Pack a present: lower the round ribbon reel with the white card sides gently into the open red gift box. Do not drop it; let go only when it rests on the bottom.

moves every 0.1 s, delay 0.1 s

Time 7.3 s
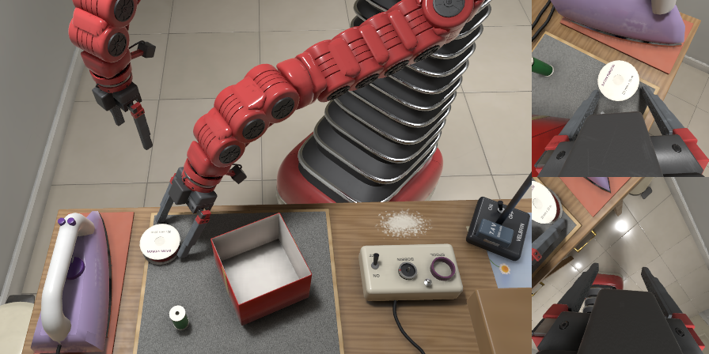C555 R426691418500600500429500570080e454616459 L445713370455585471445500584080e519647414

L489501491500500500500
L489498491
L493497495
hold
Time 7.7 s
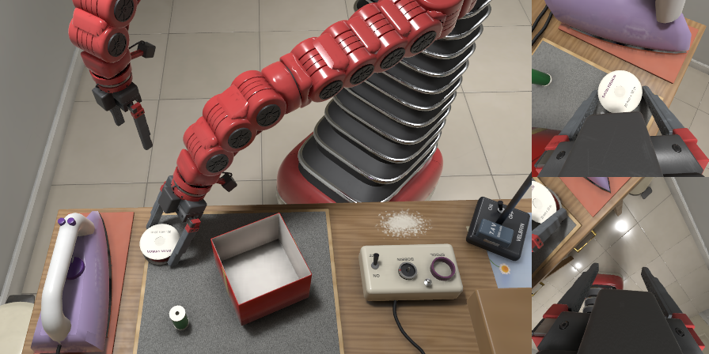C555 R426691418500600500429500570080e454616459 L440713366456585471445500584080e513640409

hold
hold
R501499501
hold
hold
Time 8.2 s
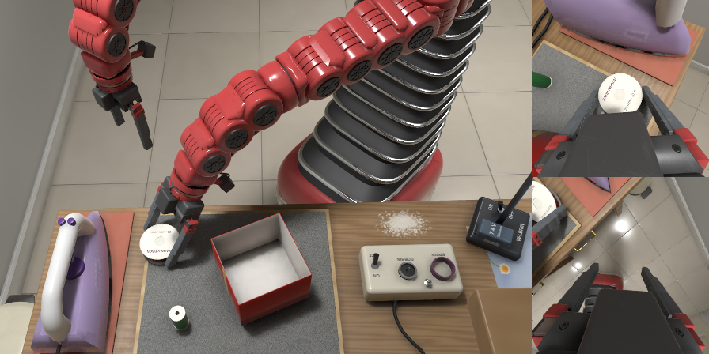C555 R426691418500600500429500570080e454616459 L440713366456585471445500584080e513639409

hold
hold
L502499501e498497499
Le498497499
hold
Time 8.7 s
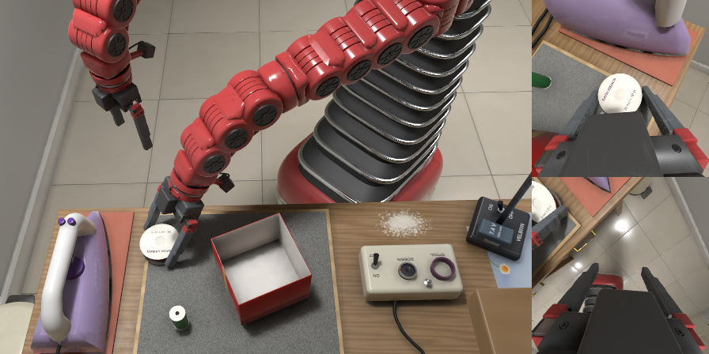C555 R426691417500600500429500570080e454616459 L440713366455585471445500584080e513639409

L502499502
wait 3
L502498501500500500497
hold
hold
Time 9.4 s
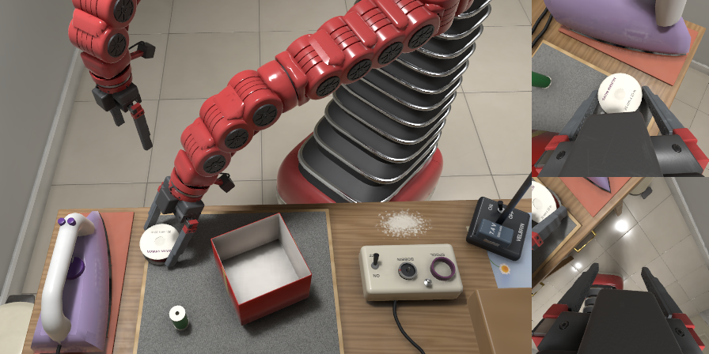C555 R426691417500600500429500570080e454616459 L440713366456585471445500584080e513639409

L501499501500500500497
hold
L501499502500500500497
L502499502
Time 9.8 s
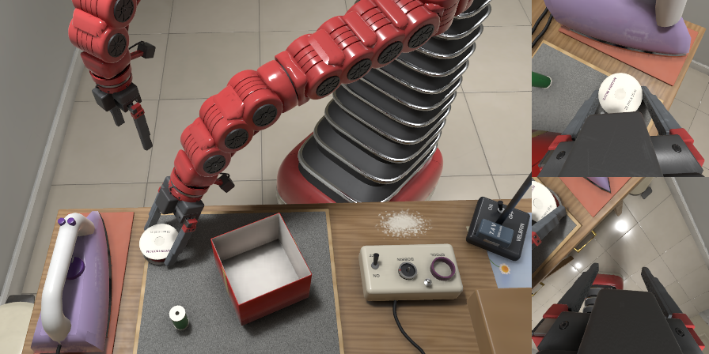C555 R426691417500600500429500570080e454616459 L440713366456585471445500584075e513639409

hold
L502494501
L502487501
L501474501
